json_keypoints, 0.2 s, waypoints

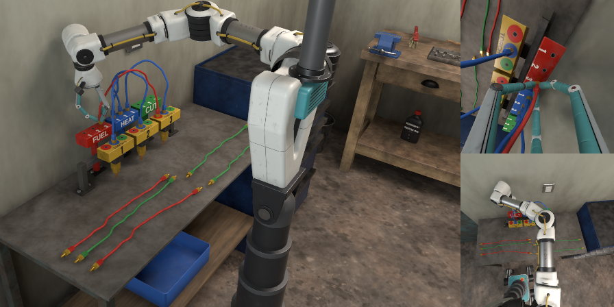R 694 -110 195, 1 -22 -97, 100 -9 3, 8, tips 0 -9 198, 6 7 198, -12 4 199. Base. Camera -290 876 929, 38 -76 -53, -87 -49 8
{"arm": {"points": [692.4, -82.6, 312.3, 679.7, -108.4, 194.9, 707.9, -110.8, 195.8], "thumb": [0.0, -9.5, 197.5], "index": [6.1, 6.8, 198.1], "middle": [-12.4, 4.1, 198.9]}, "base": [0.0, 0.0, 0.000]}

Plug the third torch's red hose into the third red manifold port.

{"arm": {"points": [692.9, -105.0, 316.1, 679.6, -111.2, 196.2, 708.2, -113.8, 196.5], "thumb": [0.0, -10.5, 197.5], "index": [7.1, 6.8, 198.1], "middle": [-13.4, 4.1, 198.9]}, "base": [0.2, -0.2, 0.000]}
